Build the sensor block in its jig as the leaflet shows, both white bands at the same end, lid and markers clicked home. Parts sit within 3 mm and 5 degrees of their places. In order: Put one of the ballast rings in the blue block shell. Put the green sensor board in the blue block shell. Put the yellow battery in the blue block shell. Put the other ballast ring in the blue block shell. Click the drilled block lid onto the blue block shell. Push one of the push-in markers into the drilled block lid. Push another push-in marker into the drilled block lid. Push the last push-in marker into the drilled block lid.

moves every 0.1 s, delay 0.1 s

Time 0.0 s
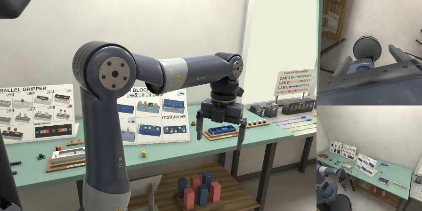C520 R547580400501600500585500448110e476514354

hold
B501500503
B504501511
R500500500 B508503522
B512505532
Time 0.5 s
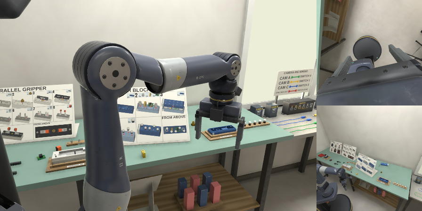C520 R546580403501600501587500450110e476514355

B515506542
B518507551
B521508559
B523509565
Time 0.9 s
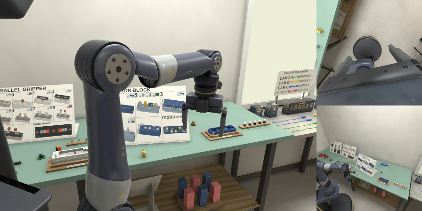C520 R538580419501600501592500460110e474514364

B525510571
B526511575
B527511578
B528511579
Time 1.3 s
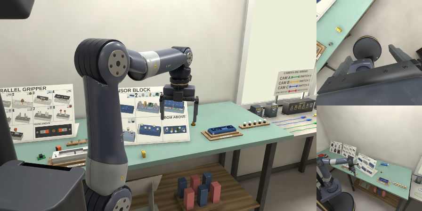C520 R518580448500600501599500484110e470514378

B528511578
B526511575
B525511572
B523510567
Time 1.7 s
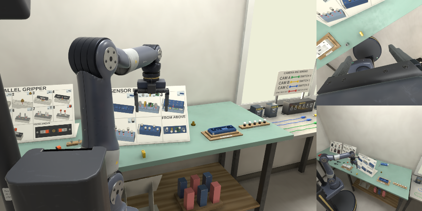C520 R492580471500600501600500507110e461514391

B521508560
B518506550
B515506542
B512505533
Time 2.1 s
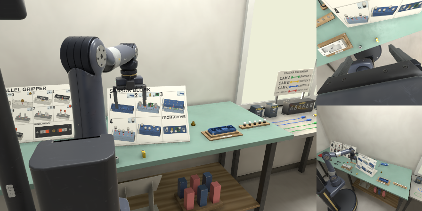C520 R469580484500600501597500524110e453514400

B508503523
B504501511
hold
hold
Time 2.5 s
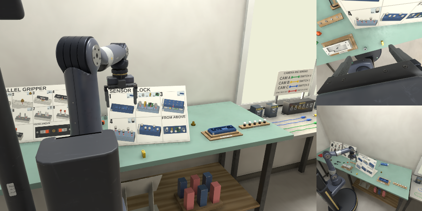C520 R461580487500600501596500530110e449514403

hold
hold
E497500
E478499
E449497
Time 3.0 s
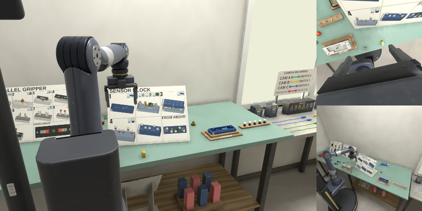C520 R461580487500600501596500530110e449514403

E419495
E403495
E409495
E435497
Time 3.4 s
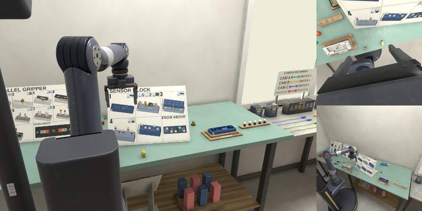C520 R461580487500600501596500529110e449514403

hold
hold
hold
hold
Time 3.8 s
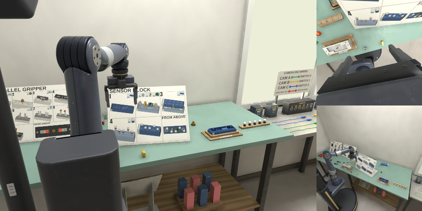C520 R462580487500600501596500529110e449514403

hold
hold
R487501508500500500460
R473501516500500500460
R464502523500500500460
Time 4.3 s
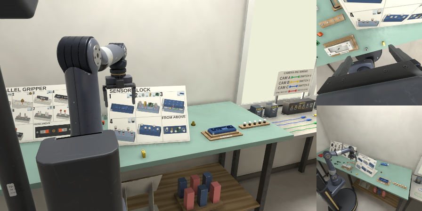C520 R457580489500600501596500529105e449514404

R459503528500500500460
R457504532501500501460
R459503534502501501460
R462503537503502501467
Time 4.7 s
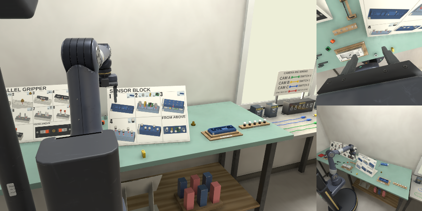C520 R439581501500600501596500529069e446516415

R463504540504503501500
R465504541505503501500
R467505542505502502500
R469506544505503502500
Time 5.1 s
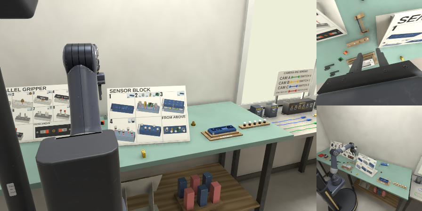C520 R422583518499600506597499525040e440520429

R473509545505503501500
R479514548507504501500
R488518549510506501500
R497523549512507501500
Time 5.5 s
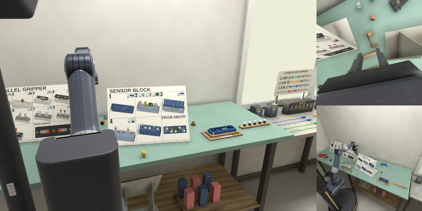C520 R410588538498599515598499520040e433530446

R505526547513508501500
R510528546513508500500
R513529546513508500500
R514529546514508500500
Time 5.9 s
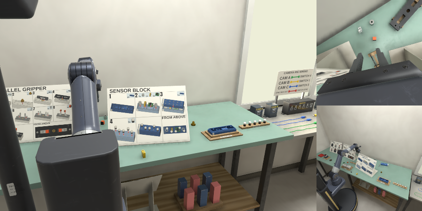C520 R410600559499595532600498508040e431539456

R514529545514508500500
R514529545513508500500
R514527543512507500500
R511522533510506500500
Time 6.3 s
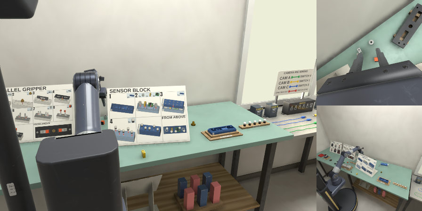C520 R414614579503587549600499496040e430551467

R509516523508504500500
R506507512505502500500
hold
hold
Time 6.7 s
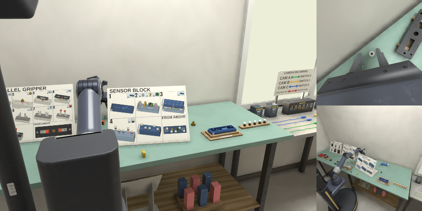C520 R416620587505583556600500491040e430559472

hold
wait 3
R501498499
hold
hold
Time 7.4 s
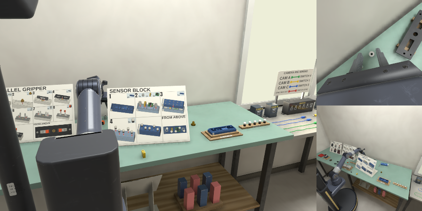C520 R417619587505583556600500491040e430559472

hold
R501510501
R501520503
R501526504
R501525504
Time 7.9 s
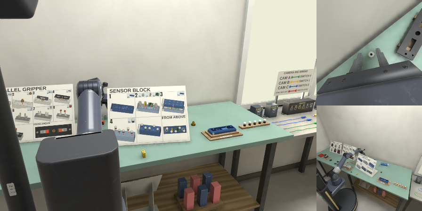C520 R417624588505583556600500491040e430561473

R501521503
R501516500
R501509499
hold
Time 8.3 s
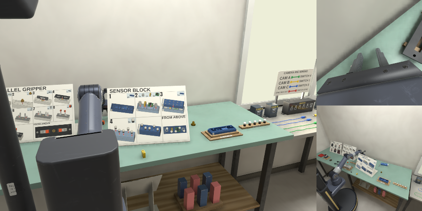C520 R417633590505583556600500491040e430566476

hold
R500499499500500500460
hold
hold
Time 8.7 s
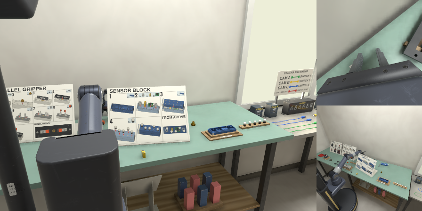C520 R417634590506583556600500490038e430566476

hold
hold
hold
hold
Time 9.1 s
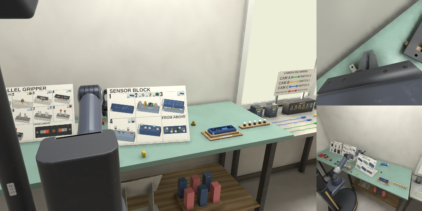C520 R417634590506583556600500491002e430566476

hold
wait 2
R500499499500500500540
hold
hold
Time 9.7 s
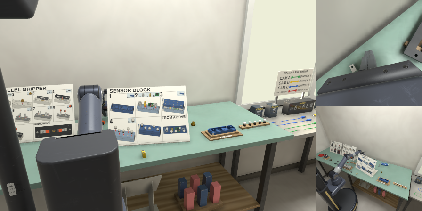C520 R417634590506583556600500491000e430566476

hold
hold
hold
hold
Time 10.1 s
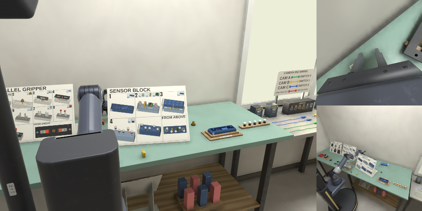C520 R417634590506583556600500491039e430566476

hold
R501494499
R501486499
R501481499
R500482499
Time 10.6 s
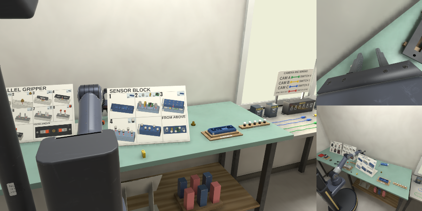C520 R417632590506583556600500491040e430565475

R500486500
hold
hold
hold
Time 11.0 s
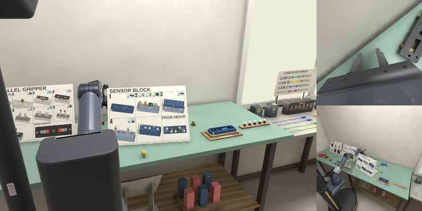C520 R417626590506583556600500491040e430564475

hold
R499495489498495500500
R498492479496490500497
R495491473495485501500
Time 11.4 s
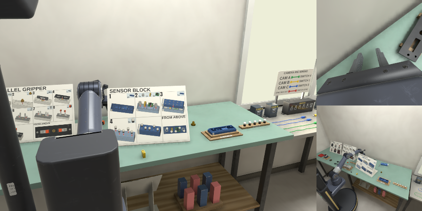C520 R417625587503584555600499496038e431562474

R490496471494482501500
R486501476494481500500
R483506483494482499500
R485508487495485499500
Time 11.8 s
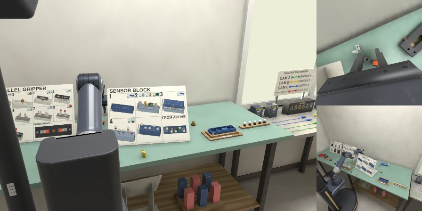C520 R412625576490588547598500522037e433552468

R489506491496490500500
R494502495498495500500
hold
hold
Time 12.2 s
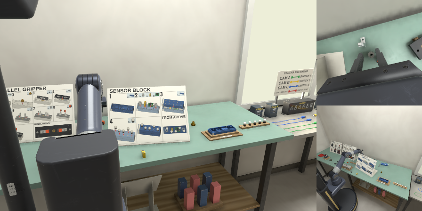C520 R408627573485590541594500534037e432553468

hold
R501507499
R502515499
R502517500
R501513500
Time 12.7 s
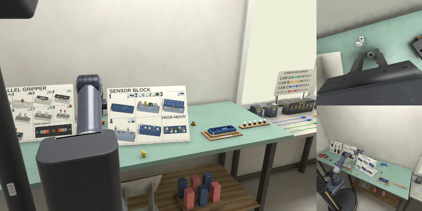C520 R408631573485590541594500534037e432554469

R501507499
hold
R500499499
R500499500500500500463
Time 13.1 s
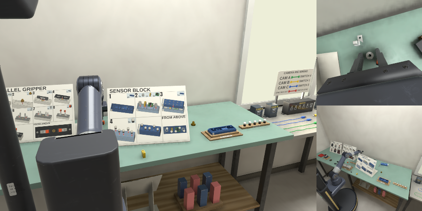C520 R409634573485590541594500534037e432555470

hold
hold
hold
hold
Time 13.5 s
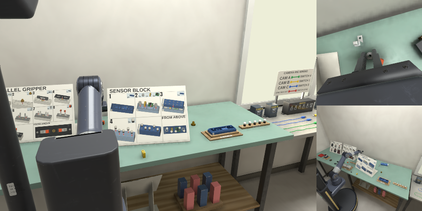C520 R408634573485590541594500534020e432555470

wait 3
R500484499
R500468497
R500457489500501500500
R499456479500502500500
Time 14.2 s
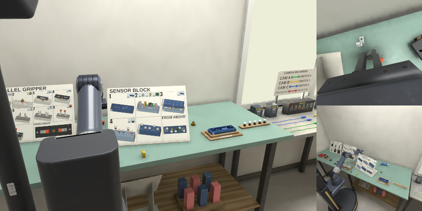C520 R408630573485590541594500534019e432553468

R498466465500505500500
R497480453500507500500
R497488447499508500500
R497491446499508500500
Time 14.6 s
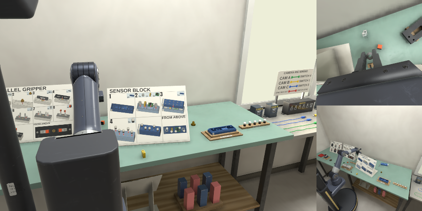C520 R408614559488590542596500528019e433537454

R497492446500508500500
R497491446500507500500
R498491446499507500500
R500492446499508500500
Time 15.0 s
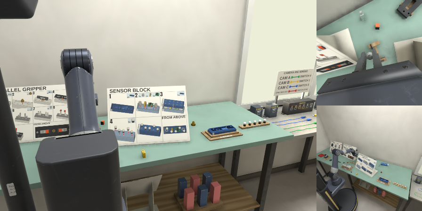C520 R407610535493590544599500516019e435524435

R510493450499508500500
R523493454499508500500
R537494465499507500500
R547496477500505500500
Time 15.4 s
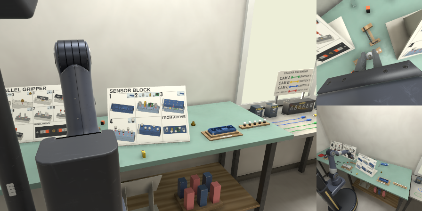C520 R411607516497590544600500506019e440516417

R552498487500504500500
R554499491499504499500
R555499493499504499500
R555499494500504500500
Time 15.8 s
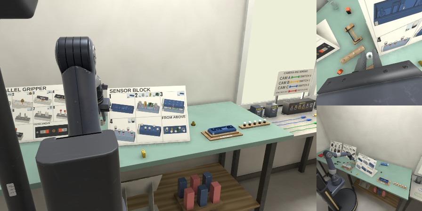C520 R435606507501590543600500498019e446514407

R555499493500504500500
R554499493500504499500
R555498493500504499500
R555498493500504499500
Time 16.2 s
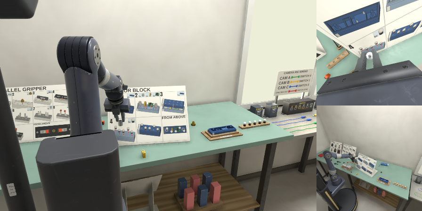C520 R459606505503590543600501492019e449514405

R554499493500504500500
R554499493500504500500
R555499493500504499500
R555499493500504499500
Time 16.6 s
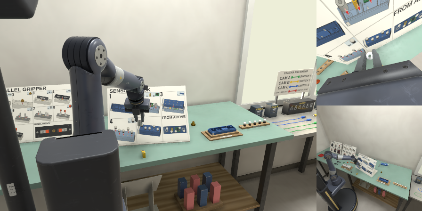C520 R482605503505590543599501486019e452514407

R555499494500503499500
R555499494500503500500
R554500497500504500500
R554502501500505499500
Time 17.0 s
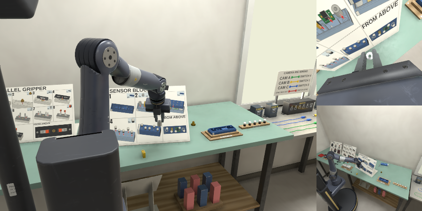C520 R507605501508590543598501482019e459516413

R553504507500505499500
R552505512500506499500
R551506517500507500500
R549508521500507500500
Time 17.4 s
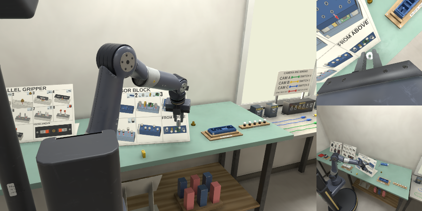C520 R530607504511590542597500474019e472521422

R548509523500507499500
R548509524500507499500
R548508524501507499500
R547508524501507499500
